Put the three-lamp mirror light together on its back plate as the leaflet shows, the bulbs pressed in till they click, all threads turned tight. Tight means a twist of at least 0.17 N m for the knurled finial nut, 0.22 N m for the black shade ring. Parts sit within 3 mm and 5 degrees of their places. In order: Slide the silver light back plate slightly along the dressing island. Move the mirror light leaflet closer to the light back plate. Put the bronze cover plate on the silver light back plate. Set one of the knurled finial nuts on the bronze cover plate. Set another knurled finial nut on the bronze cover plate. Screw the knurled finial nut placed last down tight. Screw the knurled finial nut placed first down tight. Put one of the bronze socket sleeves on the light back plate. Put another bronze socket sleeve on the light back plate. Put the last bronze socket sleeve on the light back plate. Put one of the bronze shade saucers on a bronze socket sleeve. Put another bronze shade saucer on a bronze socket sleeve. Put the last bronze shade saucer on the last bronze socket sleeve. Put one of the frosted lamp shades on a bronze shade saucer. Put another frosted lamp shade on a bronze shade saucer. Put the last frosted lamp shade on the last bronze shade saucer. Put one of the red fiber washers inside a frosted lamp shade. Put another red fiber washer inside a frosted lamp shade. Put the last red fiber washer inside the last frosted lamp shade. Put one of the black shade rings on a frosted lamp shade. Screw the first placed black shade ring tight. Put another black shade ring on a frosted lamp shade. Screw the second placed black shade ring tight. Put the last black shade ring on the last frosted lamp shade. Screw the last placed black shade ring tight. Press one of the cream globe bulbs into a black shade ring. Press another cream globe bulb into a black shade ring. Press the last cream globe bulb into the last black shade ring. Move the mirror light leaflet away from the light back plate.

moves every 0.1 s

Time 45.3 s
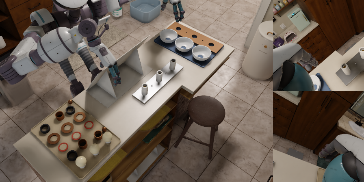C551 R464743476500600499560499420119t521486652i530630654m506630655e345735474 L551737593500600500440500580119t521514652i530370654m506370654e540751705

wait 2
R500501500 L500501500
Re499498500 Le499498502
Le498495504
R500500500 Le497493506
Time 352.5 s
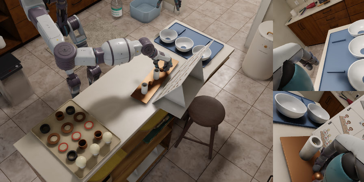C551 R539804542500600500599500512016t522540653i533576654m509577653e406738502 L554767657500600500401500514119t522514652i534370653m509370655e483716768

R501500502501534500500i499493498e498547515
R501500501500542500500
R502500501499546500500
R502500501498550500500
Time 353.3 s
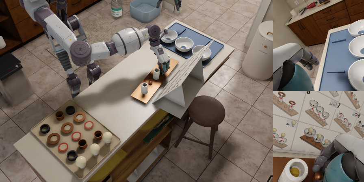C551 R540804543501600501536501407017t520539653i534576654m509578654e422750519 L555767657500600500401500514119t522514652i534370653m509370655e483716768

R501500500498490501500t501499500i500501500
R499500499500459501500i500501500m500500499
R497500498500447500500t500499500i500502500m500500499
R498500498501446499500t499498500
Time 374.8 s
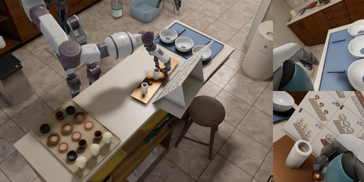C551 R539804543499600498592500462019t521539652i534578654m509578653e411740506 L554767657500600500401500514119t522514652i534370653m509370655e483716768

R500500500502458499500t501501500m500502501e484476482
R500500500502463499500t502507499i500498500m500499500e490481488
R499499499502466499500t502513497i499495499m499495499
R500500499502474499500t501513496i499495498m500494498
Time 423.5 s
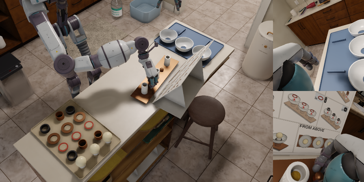C551 R521803514501600501536501407018t521539653i533577654m509579654e399765509 L555767657500600500401500514119t522514652i534370653m509370655e483716768

R499500499499454500500t501499500i500502500m500500499
R497499498500445499500t500499500i500503500m500501499e460486471
R497500499501447499500i500501500e465484474
R500499499501452499500m500501500e474477478
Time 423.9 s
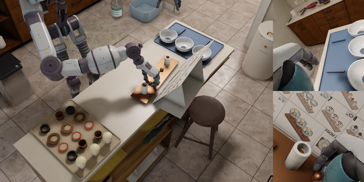C551 R520803514499600499591500458021t522538653i533579654m509580653e386758498 L554767657500600500401500514119t522514652i534370653m509370655e483716768

R501500500502455499500t499501500i500500501m500500501e483475482
R500499499502459499500t500503501i500498501m500497501e491476487
R499500499502462499500t500499501i500497501
R500499498502472499500t500499500i500496500m500495500
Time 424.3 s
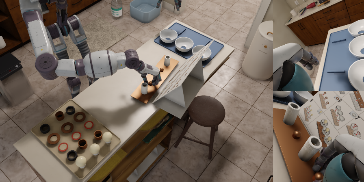C551 R520803514500600498599501514020t522538654i533577655m509578655e382749493 L554767657500600500401500514119t522514652i534370653m509370655e483716768

R501500499502499499500t500505498i500498499m500499499e499514505
R501500501501524500500t501512497i500496498m499497498e496519506
R500500501501537500500t501518495i499494498m499495497
R501499501500542500500m499494497
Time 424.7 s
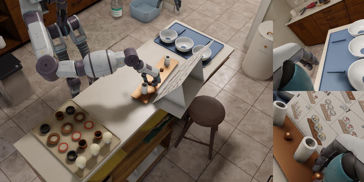C551 R520803513500600500599500490016t521540653i534576654m509577654e381755495 L554767657500600500401500514119t522514652i534370653m509370655e483716768

R502500501499545500500i499494498m500493498
R502500501499549500500i499493498e524511516
R502499501499553501500t502513496i499494498m500494498
R502499500498556501500t501505499i499498500m500498499
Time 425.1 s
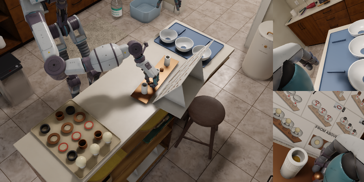C551 R520803514500600502571501429015t521541653i534575654m509577654e389760501 L554767657500600500401500514119t522514652i534370653m509370655e483716768

R502500500498554501500t500500499i500501500m499500500e546509531
R502499501498521501500t500500499m500501500
R501500501498479501500t500500499i500502500m500501500
R498500499499452500500t500499500m500500499e463488472
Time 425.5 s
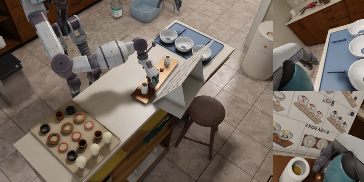C551 R521804514499600500556500417019t521538652i533577654m508579654e396762506 L555767657500600500401500514119t522514652i534370653m509370655e483716768

R497499499500445499500t500499500i500503500m500502499
R498499499501448499500e466483475
R500500500501453499500m500501500e475478480
R501499499502457499500t501500501i500498501m501500502e484475483
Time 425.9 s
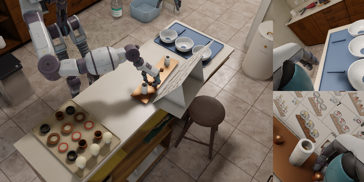C551 R520804514499600498597501474022t521537652i534579654m508580653e384754496 L554767657500600500401500514119t522514652i534370653m509370655e483716768

R500499499502461499500t501503501i500496500m501498501e491478488
R499500499502463499500t500499500i500496500m500496500
R500499499502471499500t500501500i500499500m500498500
R501500499502496499500t500505498i500498499m500498499e499513505
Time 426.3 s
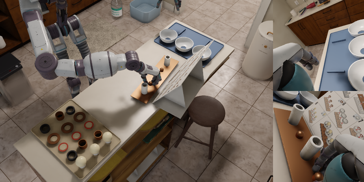C551 R520803513500600499598500519019t521537653i534576655m509578655e382748493 L554767657500600500401500514119t522514652i534370653m509370655e483716768

R501500500502522500500t501512497i499495498m500496498
R500501501501537500500t501517495i499493498m499494497
R501499501500541500500
R501499501499543500500i499493498
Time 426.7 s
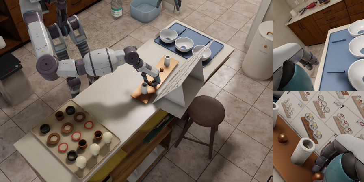C551 R520803514500600501597500477015t520540652i534575654m508577653e382754495 L554767657500600500401500514119t522514652i534370653m509370655e483716768

R502500500499547501500t503514496m500494498
R502500500499552501500
R502499500498555501500t501506498i499497499m500498499e541511526
R502499500498556501500t499500500i500501500m500501500
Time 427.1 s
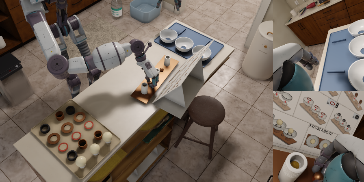C551 R521803514501600502551501414016t521539653i534575654m508577653e393760503 L554767657500600500401500514119t522514652i534370653m509370655e483716768

R502499500498543501500
R501499501498522501500t500500499i500501500m500501500
Rt501500500i500501500m500501500
Rt501499500i500502500m500501500
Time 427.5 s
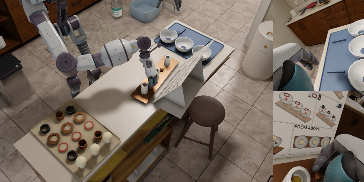C551 R521803514500600500524500403019t520538652i534576654m509579654e402762510 L555767657500600500401500514119t522514652i534370653m509370655e483716768

hold
R500500500
Rm500499500
Ri500502500
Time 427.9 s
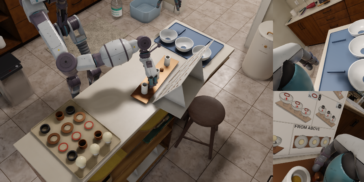C551 R521803514500600500524500403020t520537653i534578654m509579654e403762510 L555767657500600500401500514119t522514652i534370653m509370655e483716768

hold
hold
hold
hold
hold
hold
Rm500501500
hold
hold
hold
Rm500499500
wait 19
R500500500500478500500e482493483
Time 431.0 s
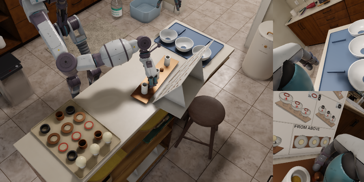C551 R521803514500600500526500403021t520537653i534580654m509579654e403762510 L555767657500600500401500514119t522514652i534370653m509370655e483716768

R500500500500456500500
R498499498501445500500e455487467
R497499499502445499500
R498499499502449498500e466482476
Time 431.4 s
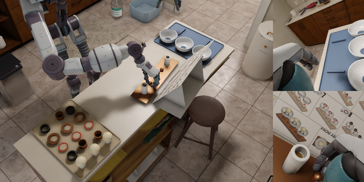C551 R520803514498600499585501447021t521537653i534579654m509579654e388757499 L554767657500600500401500514119t522514652i534370653m509370655e483716768

R499500500502454498500e475478481
R500499500502458498500t501501501i500499501m500501501e485474485
R500499500502461499500t501503501i500497501
R500499498502463499500t501504500i500495500
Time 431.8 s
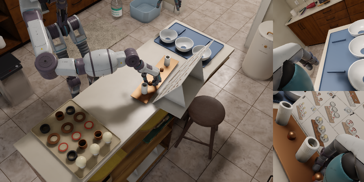C551 R520803514499600499600501497021t521538654i534579655m509580655e382748493 L555767657500600500401500514119t522514652i534370653m509370655e483716768

R500500499502474499500t500505499i499498499m500497499
R501500499501501499500t500510497i499497498m500494498e498513503
R501500500501525500500t501516495i499495498m500492497e496516504
R501500501500537500500
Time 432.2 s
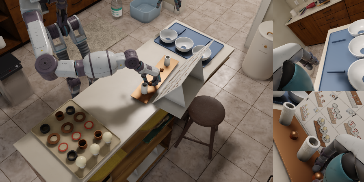C551 R520803513500600500600500496015t522541653i534575654m509577654e381751494 L554767657500600500401500514119t522514652i534370653m509370655e483716768

R502499500499540500500i499494499m500492498
R502500500499542500500
R502500500499547500500m500493497e522512514
R502500500499552500500t501514496i499495498m500494497
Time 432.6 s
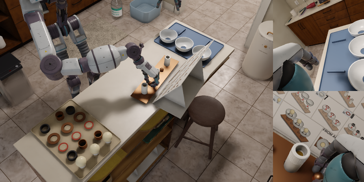C551 R520803514500600501579500438015t522540653i534574654m509577654e386756497 L554767657500600500401500514119t522514652i534370653m509370655e483716768

R502500500499555501500t500506498i500498499m500497499e542511526
R502500500498555501500t500501500i500501500m500500501
R501499500498525501500t500499500m500501500
R500500501498483501500i500502500m500501500e488493490
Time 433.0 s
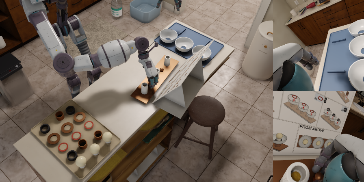C551 R521803514501600501539500408018t522538653i534575654m509579655e399760506 L555767657500600500401500514119t522514652i534370653m509370655e483716768

R498500499499454501500i500502500m500500499
R497500499500445500500t500499500i500503500m500502500e460485473
R498500499501447499500t500498500
R499499499501452499500m500502500e474479479
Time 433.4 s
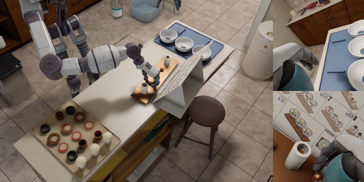C551 R520803514499600499591500458022t522537653i534578654m509580655e386754497 L554767657500600500401500514119t522514652i534370653m509370655e483716768

R500500500502456499500t499502500i500500501m500498500e483476483
R500499499502460499500t499504500i500497501m500495500e491476488
R500499499502463499500
R500499499502469499500t500503499i500499499m500499499
